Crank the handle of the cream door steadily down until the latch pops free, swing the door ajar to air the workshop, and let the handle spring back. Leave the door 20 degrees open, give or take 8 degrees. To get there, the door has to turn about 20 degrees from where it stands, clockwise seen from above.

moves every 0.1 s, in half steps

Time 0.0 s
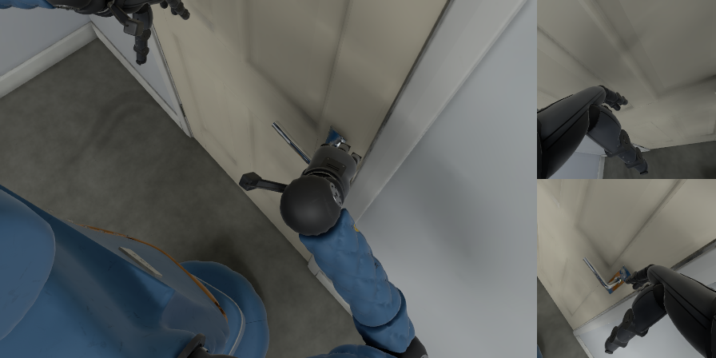C568 R523664315500600500549500587096t517487622i529606624m506607625r482607621e548664245 L454645380500600500451500413096t517513622i529394623m506393625r482393621e368620374

R498498498 L498498498m500501500r500501500
R501500496 L501502492500502500500t500495502i499506501m500506500r501506500
R503506494498502500500e510492489 L509508483502504498500t500489502i499511501m500512500r501512500
R510514489496504501500e518484476 L521520469505508495500i499511501m500512500r501512500
R515522482495506503500e524480463 L535532455507514493500t500489500i499512500m500512500r501512500
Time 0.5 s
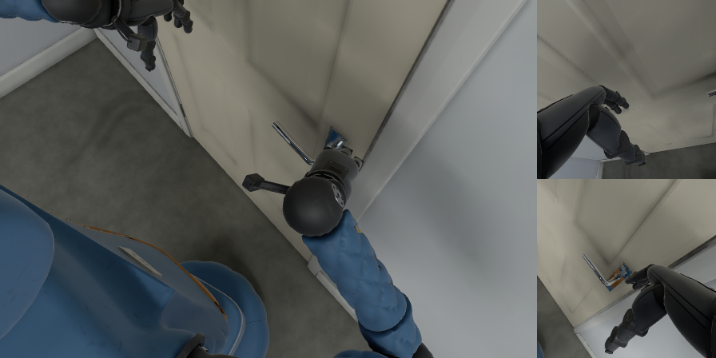C568 R524666313499600498551502586096t517487622i529606624m506607625r482607621e550663242 L457649375502600502447503415081t517502624i528405625m506405625r483405621e369622374

R518532474493506505500e530472450 L551544445509518491500t500490500i499512500m500512500r501512500
R521538469491508505500e533462442 L561550442511518492500t500490500i499511500m500512500r501512500
R524542463491510507500e523466439 L571554446511520492500t500488500i499511500m500512500r501512500
R522546457489510506500e511478437 L574556450509520491500t500489500i499512500m500512500r501512500
R521548453489512506500 L575556456510518489500t500491500i499511500m500511500r501510500
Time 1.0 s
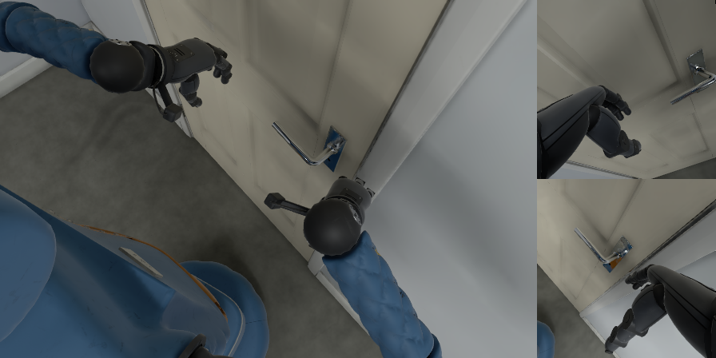C568 R531678304493599489558513581096t517487622i529606623m506607625r482607621e556655226 L476664362511599510433515427046t517486624i526424625m506424625r485424621e382632372

R520548448489512506500 L576556463510518489500t500491500i499505500m500505500r500505500
R516550446489512506500 L577560469509518491500t500501500m500501500r500503500
R514548445489512506500 L576560475509518491500t500492499i499506499m500503499e550534479
R512544447489510506500 L569558482507514491500t500498500i500502500m500502500e543530480
R510538449489510504500 L556554490507510493500t500494499i500503499m500502500
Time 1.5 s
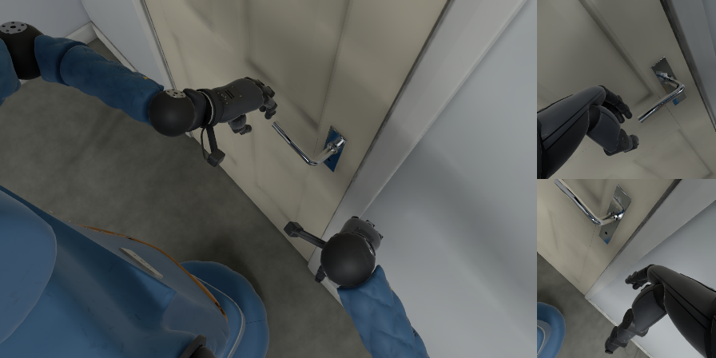C568 R535692289485597480565525572096t517487622i529606623m506607625r482607621e556649210 L497680355520597516425526440032t517479624i526431625m506429624r485428621e396642367

R507532454491508505500 L541550496503506496500t501485497i499507498m500505499
R504526460493506503500 L531546498500504500500t500499500i500498500m500499500
R501518468493506503500 L522544499495502503500m500499500
R499510478496504501500 L516548498493500509500
R497504490 L510548497490498513500i500499501e526504488
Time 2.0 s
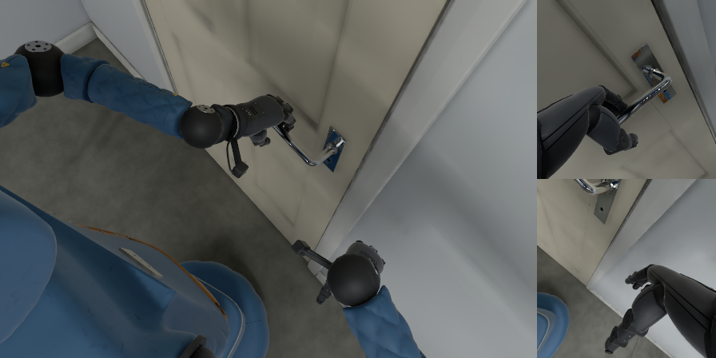C568 R536698280481595475568531567096t517487622i529606623m506607625r482607621e557642202 L505694354517598513422521441031t517477623i526429625m506429624r485428621e403648362

R497500495 L508542499490500515500
L504534503492500511500i500501500
L502528502495500505500
L498518502
hold
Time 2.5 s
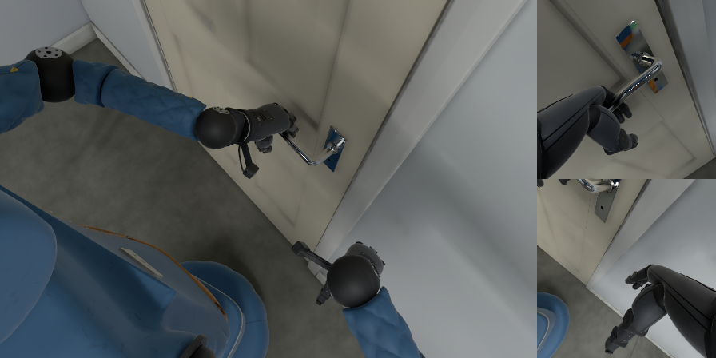C568 R536698280481595475568531567096t517487622i529606623m506607625r482607621e557641202 L507702355510599508421513440032t517477624i526429625m506429624r485428621e407649360

L498498500500500500500
hold
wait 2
L496496497
R494496497 L494494497
hold
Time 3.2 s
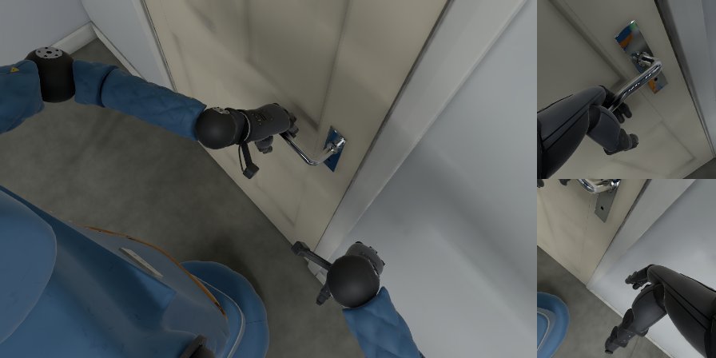C568 R536698280481595475568531567096t517487622i529606623m506607625r482607621e557641201 L507702354510599508421512440032t517477624i526429625m506429624r485428621e407649360

hold
R498496500
hold
hold
L496502499498500500500
L498510498496500497500
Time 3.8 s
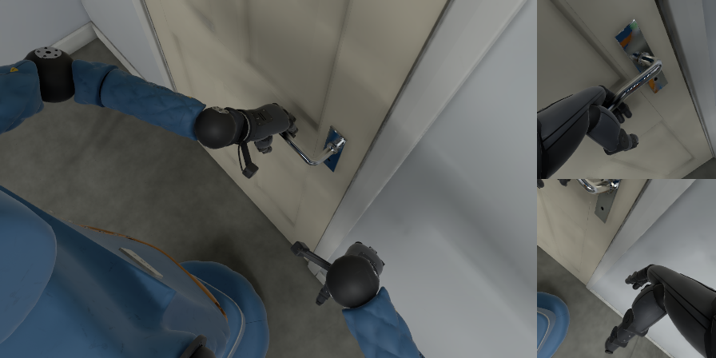C568 R536698280481595475568531567096t517487622i529606623m506607625r482607621e557641202 L506702354510599507421512440032t517477624i526429625m506429624r485428621e407649360

L501522496491500493500
L503530492486500486500
L503532490482500483500
L504538486480500483500
L508538485480500483500
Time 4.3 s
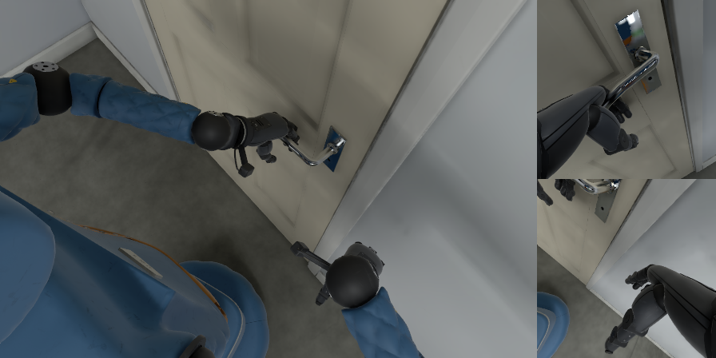C568 R536698280481595475568531567096t517487622i529606623m506607625r482607621e557641202 L509710352523597492423514438032t517477624i526429625m506429624r485428621e403655357

L511538481480500483500e492528483
L513538480480500483500e495526481
L514536476480500483500
L516532474480500483500
L514530474482500485500
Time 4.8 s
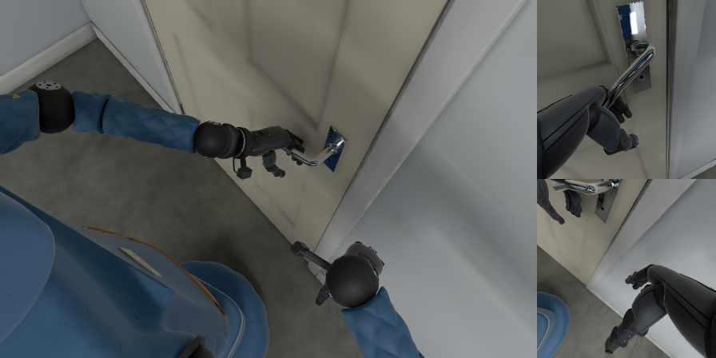C568 R536698280481595475568531567096t517487622i529606623m506607625r482607621e557641202 L514718346539589475425515435032t517477624i526429625m506429624r485428621e401663352

L506524473485500490500
L494516473491502495500
L474510468496506497500
L455510459498510500500
L437510448500512500500
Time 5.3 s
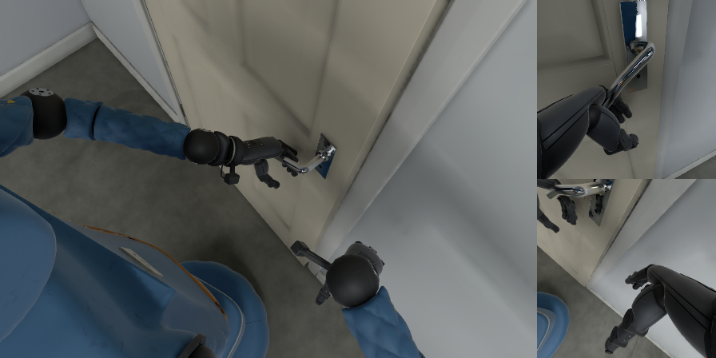C568 R536698280481595475568531567096t517487622i529606623m506607625r482607621e557641202 L509719340541585468423514438032t517477624i526429625m506429624r485428621e396666350

L426510443502514500500e436508507
L418510441502516500500
L415510443500516502500
L413510445500518502500
L412510449500518502500
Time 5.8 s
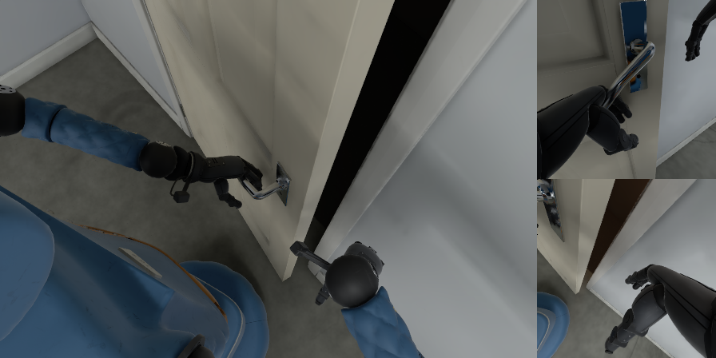C568 R536698280481595475568531567096t517487622i529606623m506607625r482607621e557641202 L487719327537585463415515450032t517477624i526429625m506429624r485428621e377666353

L412510451500516502500
L414510455500516502500
L419510460500516502500
L430508466502512502500e453480503
L441506477505510505500e465480505
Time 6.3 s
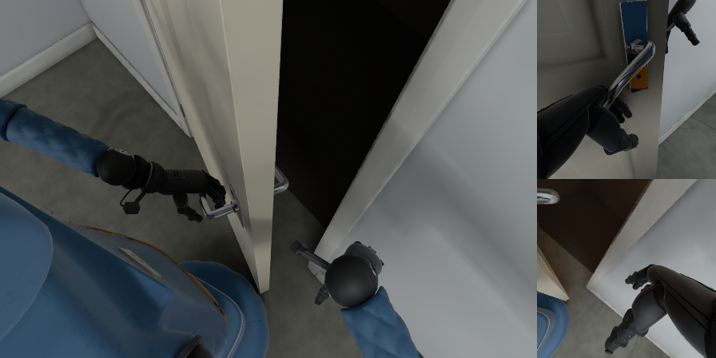C568 R535697280481595475568531567096t517487622i529606623m506607625r482607621e557641202 L466719319532586459410515460032t517477624i526429625m506429624r485428621e359662353

L451500487507510505500
L462490500515506508500
R496496497 L457482506523504509500
L456476510527502506500
L458474510530500504500i500505499
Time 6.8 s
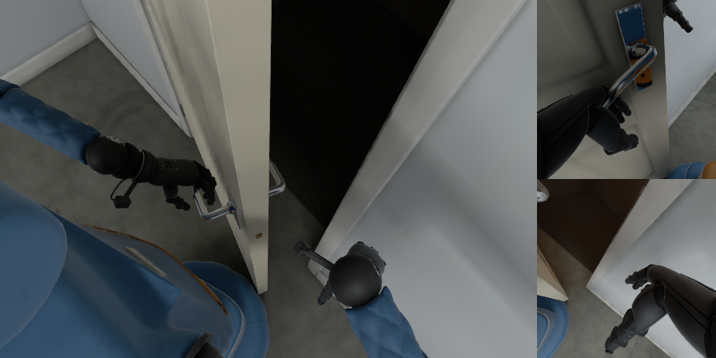C568 R537698280481595475567531567096t517487622i529606623m506607625r482607621e557641201 L461714325519594473406509467034t517477624i526424625m506429624r485428621e358654359

L460470508530498502500i499507499
L463468507530498500500i499508499
L465470503531500498500i499509500
L468472499529500496500i499509500
L470474496525500494500i499510500e488502496
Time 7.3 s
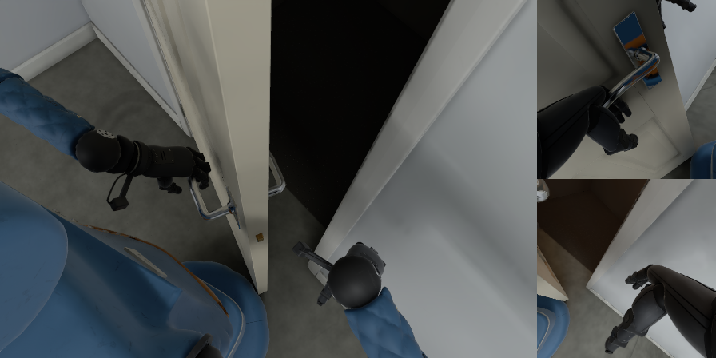C568 R536698280481595475567531567096t517487622i529606623m506607625r482607621e557641201 L459704330508600496405506469033t517477624i526426625m506429624r485428621e361650362

L471480492519502493500
L471488490512502490500i499510499
R492496499 L473492488
L476494486i499511499
L476498486504504486500i499511499
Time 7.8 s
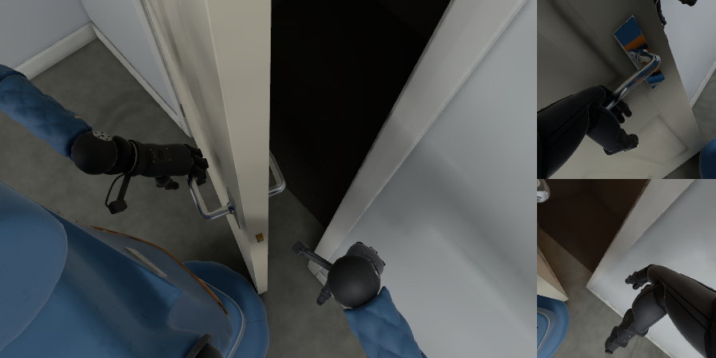C568 R536698280481595475567531567096t517487622i529606623m506607625r482607621e557642202 L458702331506600502405506469033t517477624i526427625m506429624r485428621e363649363

hold
Li499512498
L478500487
L483500489502502488500i499513498
L493500491i499512499
L503498496504500488500
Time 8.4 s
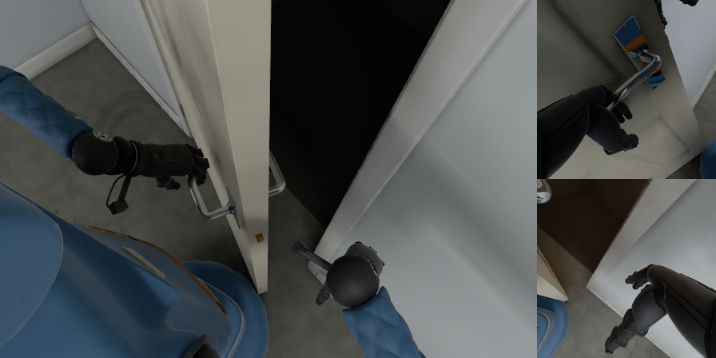C568 R536698280481595475567531567096t517487622i529606623m506607625r482607621e557642202 L459702331507600503405507468029t517477624i525434624m506429624r485428621e364649363

L514498500504498488500
L520498503503498490500i500503500
R500498500 L523498505501498492500i500498500
L519498505501498496500i501492501
L511498506i501491501
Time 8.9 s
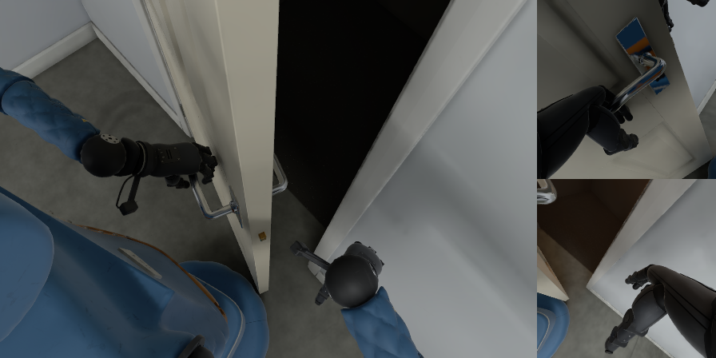C568 R536698280481595475568531567096t517487622i529606623m506607625r482607621e557642202 L464702332511599504407512466029t517477624i525434624m506429624r485428621e367652363

L506496503
hold
hold
R498498498 Li500499500
R498498498
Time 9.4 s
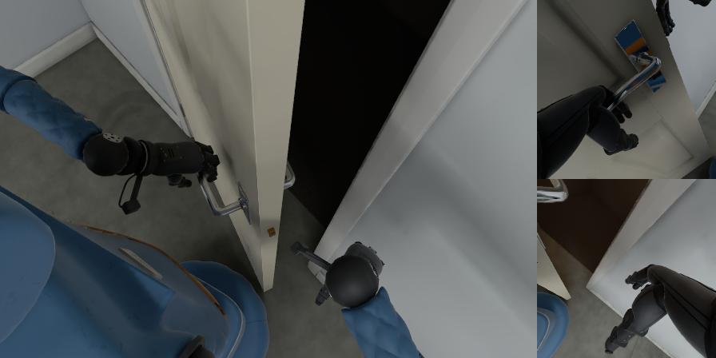C568 R536698280481595475568531567096t517487622i529606623m506607625r482607621e557642202 L464702333511599504407512466032t517477624i526429625m506429624r485428621e368652363

hold
hold
L489496504t500506500i501494500m500494500r500495500
L480494515t500511500i501489500m500489500r499489500
L467490534t500516500i502482500m500484500r499485500
L456490552t500518500i502478499m500483500r498483500e440458507
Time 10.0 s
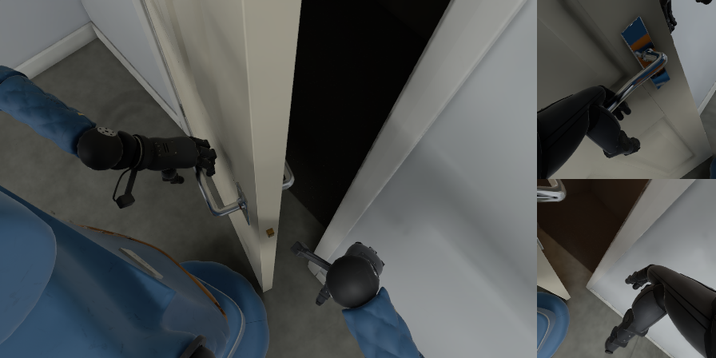C568 R536698280481595475568531567096t517487622i529606623m506607625r482607621e557641202 L461701336511599504407512466052t517487624i527418625m506419624r484419621e363649363

L444490563i502480498m500487500r499487500e427450503
L434492563t500508500i501490499e418446496
L425494556i500501500
L420496547i499506501
L422498533
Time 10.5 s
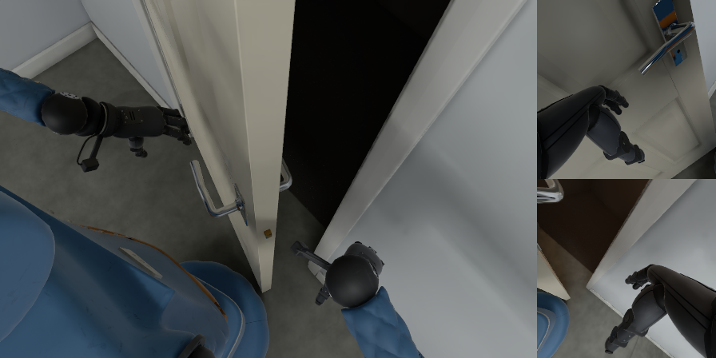C568 R536698280481595475568531567096t517487622i529606623m506607625r482607621e557641201 L443699352511599504407512466079t517501624i528404624m506406624r483406621e341635361

L428500522
L446500512
L467498505
L484498500
hold
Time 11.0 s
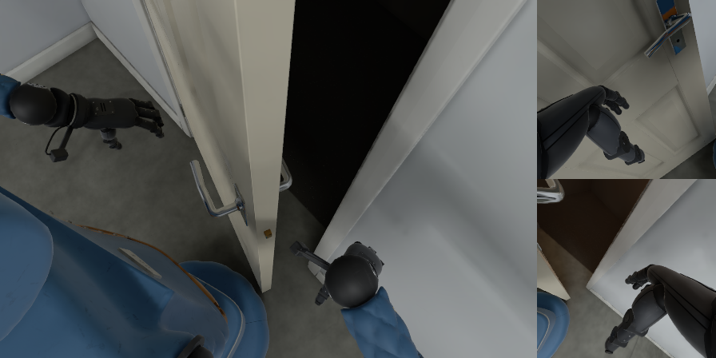C568 R536698280481595475568531567096t517487622i529606623m506607625r482607621e557642202 L430699356512599504407512466078t517501624i528406625m506406624r483406621e329629354

hold
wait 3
L500500498
hold
hold
hold
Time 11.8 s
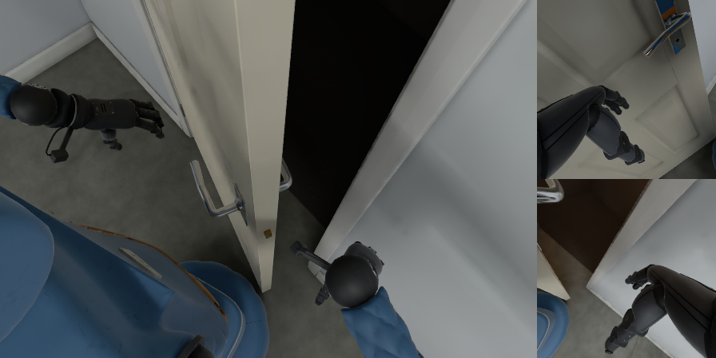C568 R536698280481595475568531567096t517487622i529606623m506607625r482607621e557642202 L431700356511599504407512466078t517501624i528406625m506406624r483406621e329629355

hold
hold
hold
hold
hold
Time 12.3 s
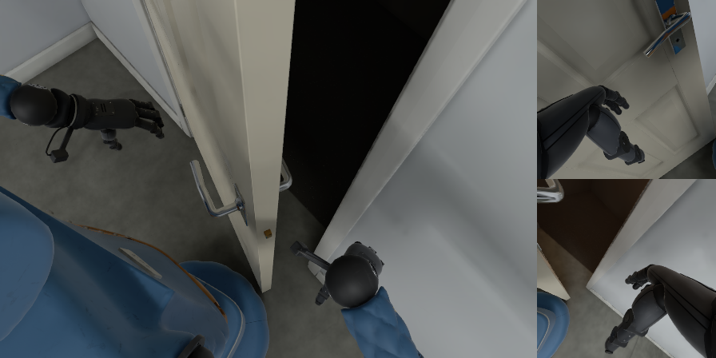C568 R536698280481595475568531567096t517487622i529606623m506607625r482607621e557642202 L431700356511599504407512466078t517501624i528406625m506406624r483406621e329629355

done
